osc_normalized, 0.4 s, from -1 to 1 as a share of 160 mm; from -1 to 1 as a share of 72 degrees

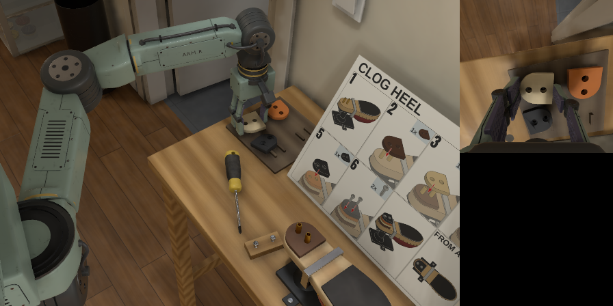R 721 294 834, 0 0 -100, 100 1 0, 54. Base. Camera 319 -461 1691, 28 60 -75, 91 -42 0

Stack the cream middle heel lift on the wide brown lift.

[-0.021, -0.093, 0.186, 0.006, -0.018, -0.045, 0.20, 0.000, 0.000, 0.000]
